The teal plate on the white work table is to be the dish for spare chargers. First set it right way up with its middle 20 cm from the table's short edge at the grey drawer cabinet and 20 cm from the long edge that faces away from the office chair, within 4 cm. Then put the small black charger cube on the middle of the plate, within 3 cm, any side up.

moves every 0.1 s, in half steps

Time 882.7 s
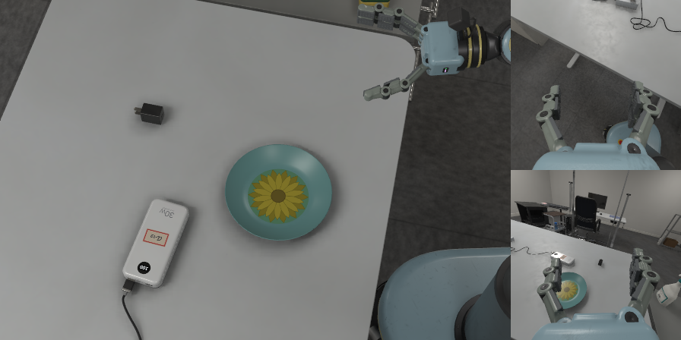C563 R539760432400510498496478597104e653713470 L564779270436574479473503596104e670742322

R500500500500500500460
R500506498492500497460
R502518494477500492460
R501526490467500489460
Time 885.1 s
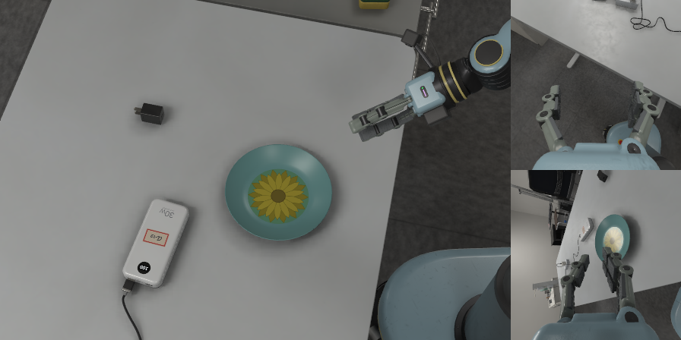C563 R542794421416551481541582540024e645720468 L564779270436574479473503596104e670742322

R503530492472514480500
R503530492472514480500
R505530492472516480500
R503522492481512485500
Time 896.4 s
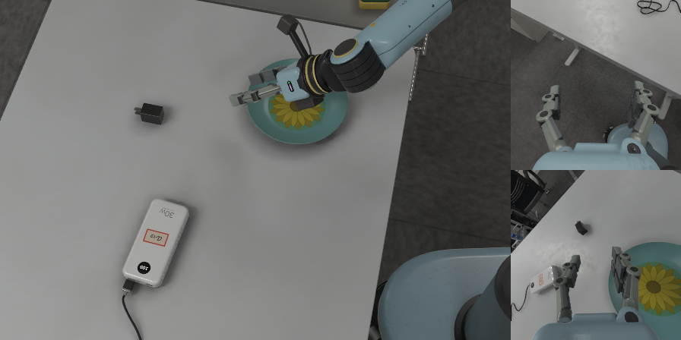C563 R494809447425564519554542573054e598748481 L564798270436574479473503596104e670761322

R426498502527474490500
R428500502527474492500
R428502502527474492500
R428504502527474492500
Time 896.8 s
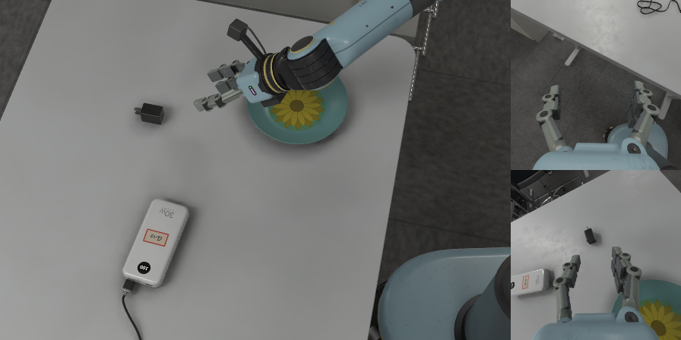C563 R479810448426565518541522589054e585749477 L564798270436574479473503596104e670761322

R430508502527474490500
R438512503523478492500
R450514504520480494500
R470512502514486495500
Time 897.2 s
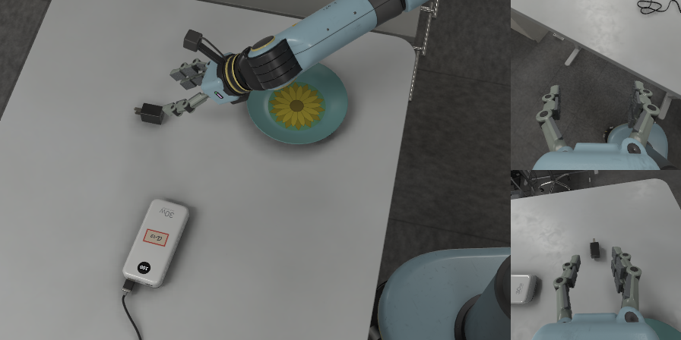C563 R465812448427566517526503597054e575750471 L564798270436574479473503596104e670761322

R486506501
R496502500502498500500
hold
hold
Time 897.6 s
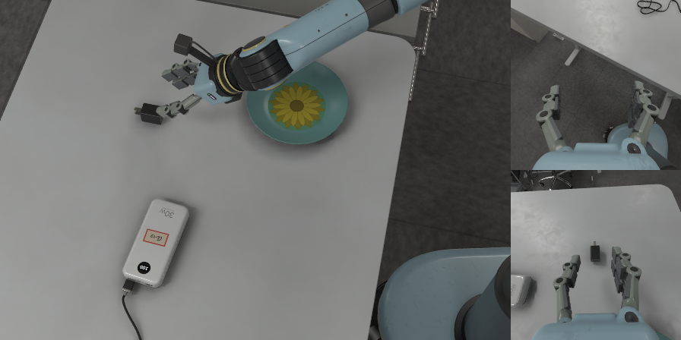C563 R463813449427566517523500597054e573750470 L564798270436574479473503596104e670761322

R490516501
R480534504
R474544504500502500500
R474544506
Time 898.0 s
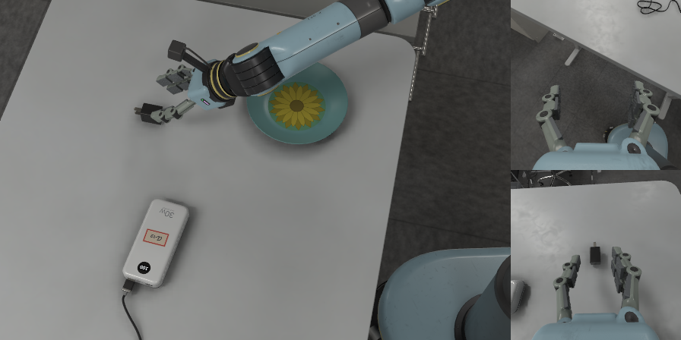C563 R459819449427566517523500597054e570752465 L564798270436574479473503596104e670761322

R478540504
R482534503
R486530503
R490524503
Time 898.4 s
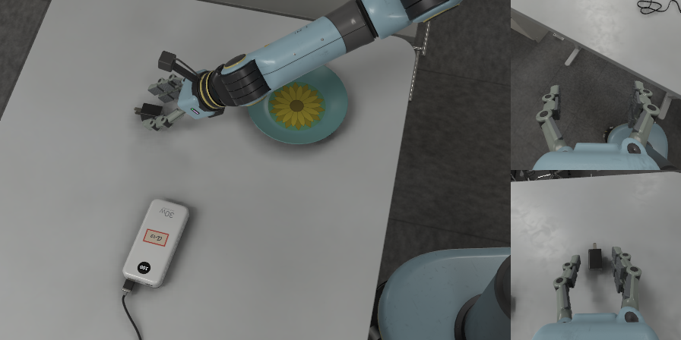C563 R455827450427567517523500597054e564752458 L564798270436574479473503596104e670761322

R494512502
hold
R502500502
hold
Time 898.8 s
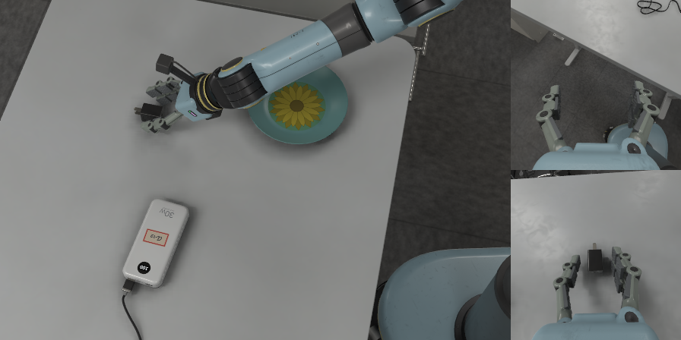C563 R454829450427567517523500597054e563752456 L564798270436574479473503596104e670761322

hold
hold
R500498500500500500460
R500498500500500500460
R500500500500500500460
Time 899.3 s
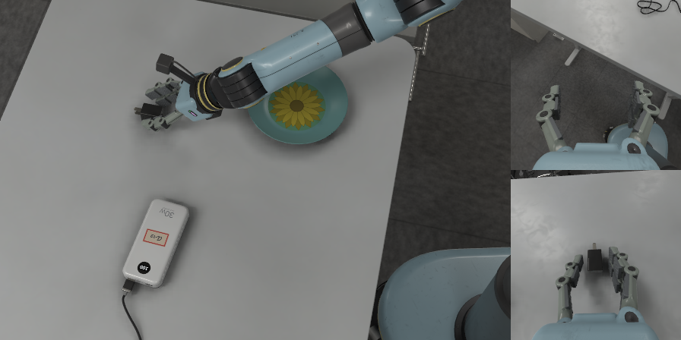C563 R454829450427567517523500597039e563752456 L564798270436574479473503596104e670761322

R500500500500500500460
R500500500500500500468
hold
hold
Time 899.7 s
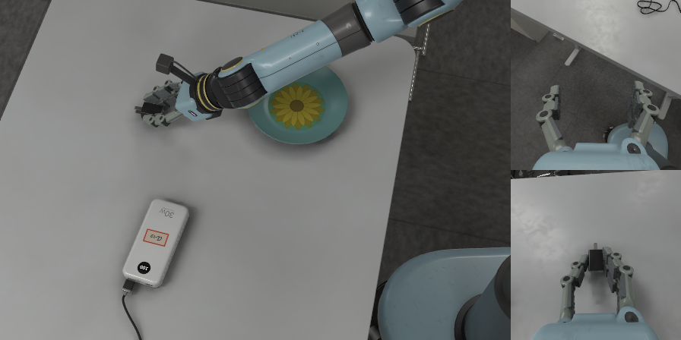C563 R454829450427567517523500597024e563752456 L564798270436574479473503596104e670761322

hold
R502486500
R504460500
R510440501
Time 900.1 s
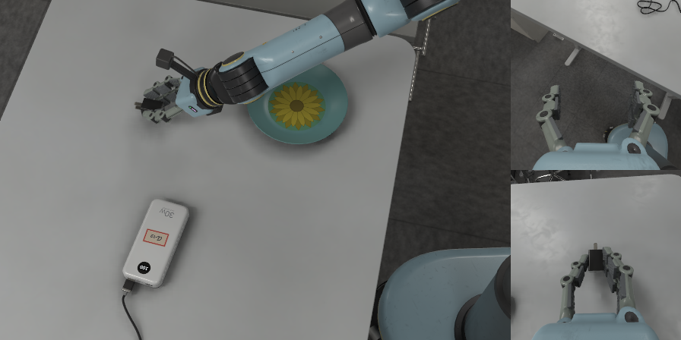C563 R455824450427567518523500597024e565752459 L564798269436574479473503596104e670761322

R522438500
R522454500
hold
R500494500
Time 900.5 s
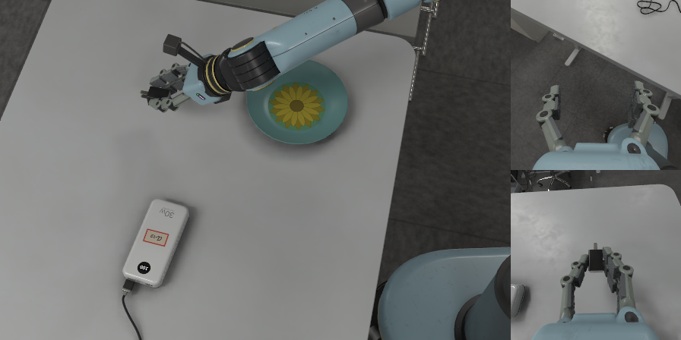C563 R458816450427567517523500597024e569750467 L564798270436574479473503596104e670761322

hold
R500498500
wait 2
R500498502
hold
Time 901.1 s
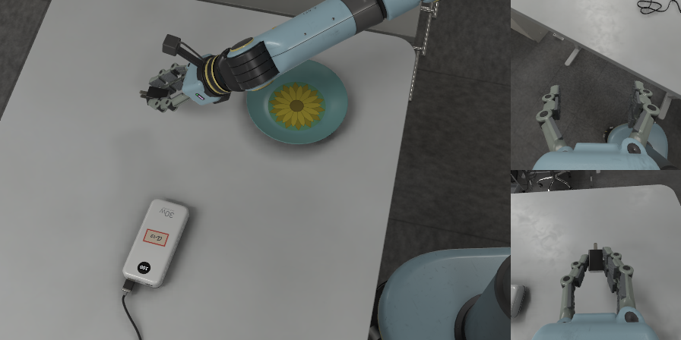C563 R458816451427566518523500597024e569750467 L564798270436574479473503596104e670761322

hold
hold
R528492502
R560486503
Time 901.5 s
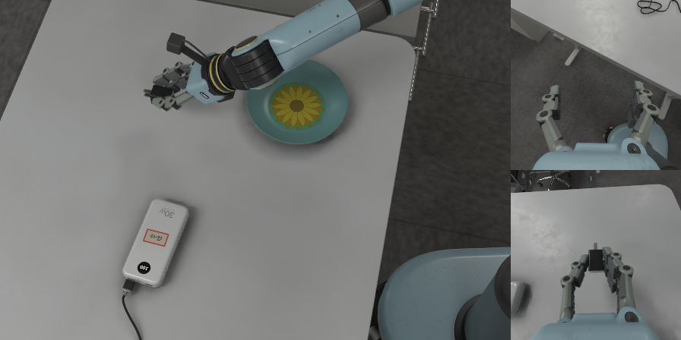C563 R462815451428567518524500597024e571750468 L564798269436574479473503596104e670761322

R589486507
R603488508
R609492507
R611496507500498500500
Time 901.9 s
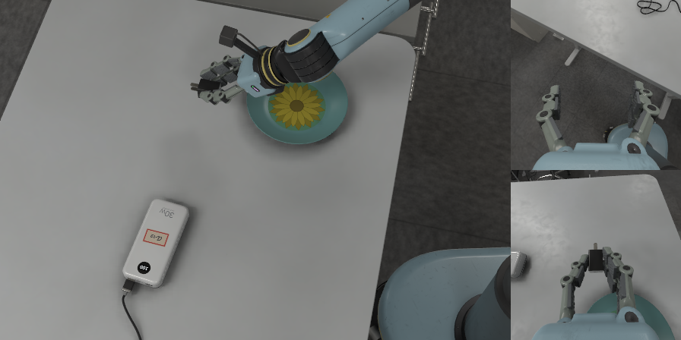C563 R483812452427566517523500597024e586747481 L564798269436574479473503596104e670761322

R611500507
R611506507
R607512507
R601516506
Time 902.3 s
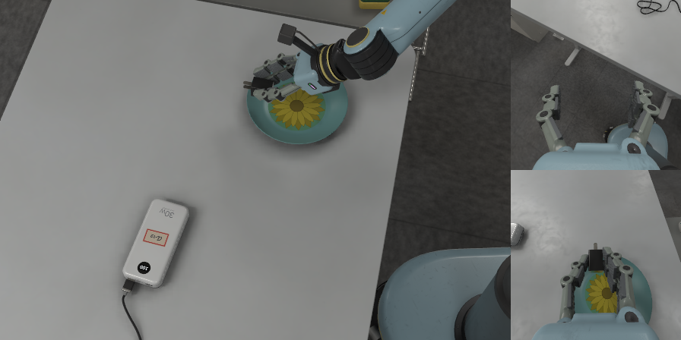C563 R506814454427566517522500597024e603743488 L564798270436574479473503596104e670761322

R589524505
R577534506
R550544504
R528550502
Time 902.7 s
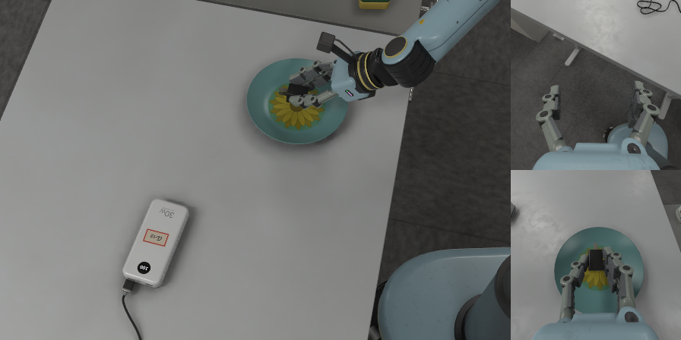C563 R520821455427566517523500597024e616742486 L564798270436574479473503596104e670761322

R510544501
R504532500
R502516500
hold
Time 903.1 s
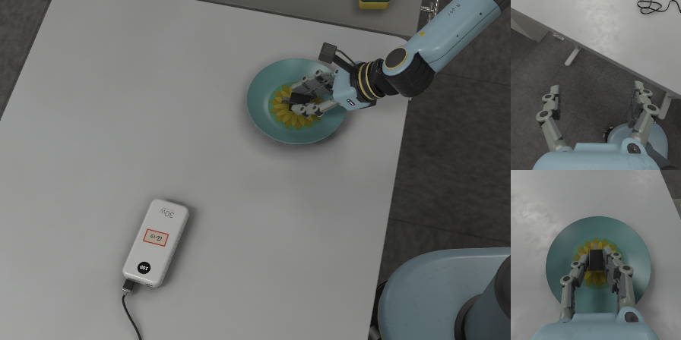C563 R521827455427567517523500597024e617745481 L564798270436574479473503596104e670761322

R500500500
hold
R500500500500500500521
hold
hold
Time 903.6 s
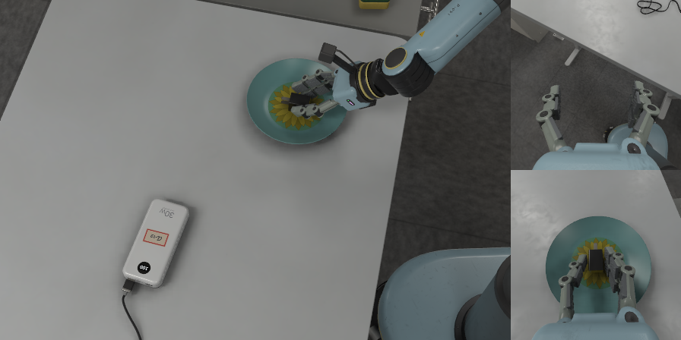C563 R521827455427567517523500597037e617745481 L564798270436574479473503596104e670761322

hold
R502496500500500500540
R508478497500500500540
R516456497500500500540
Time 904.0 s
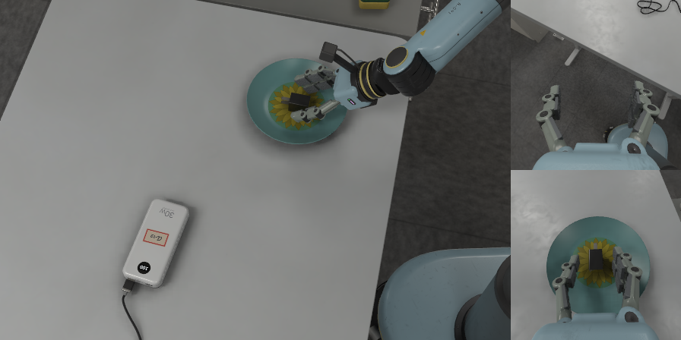C563 R521826454427567517523500597063e618744482 L564798270436574479473503596104e670761322

R526434496500500500540
R534422493500498500528
R537416491
R539418491
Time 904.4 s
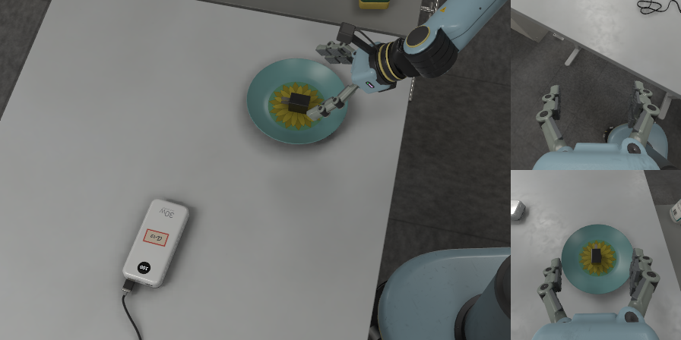C563 R528810453427567516522500598104e622736491 L564798270436574479473503596104e670761322

R533430491
R526446494
R514470497
hold
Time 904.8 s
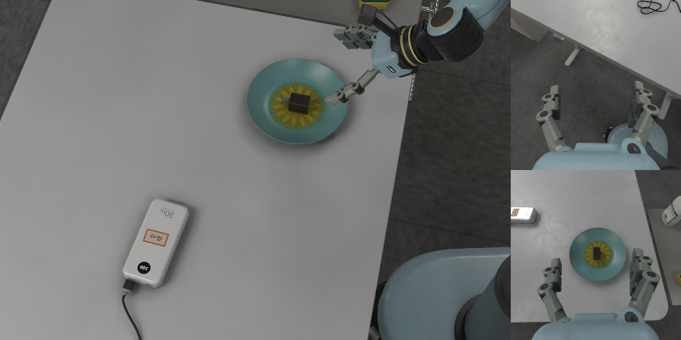C563 R534798452427567516522500598104e625729495 L564798270436574479473503596104e670761322

hold
hold
hold
hold
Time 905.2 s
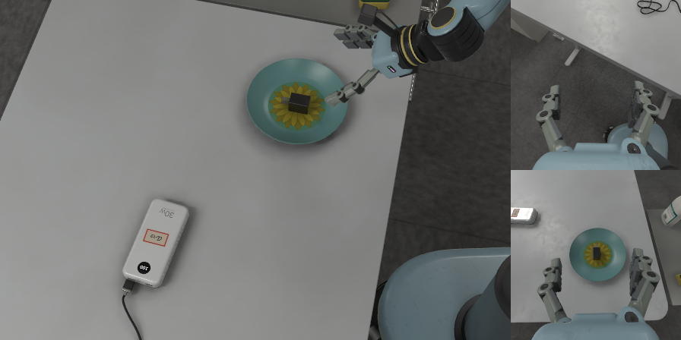C563 R533798452427567516522500598104e626729495 L564798270436574479473503596104e670761322

hold
hold
hold
hold
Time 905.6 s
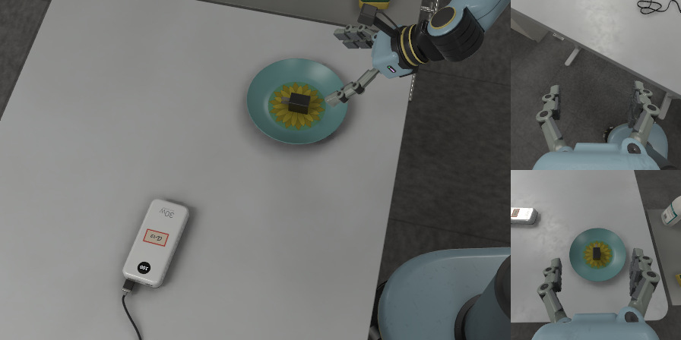C563 R533798452427567516522500598104e626729495 L564798270436574479473503596104e670761322

done
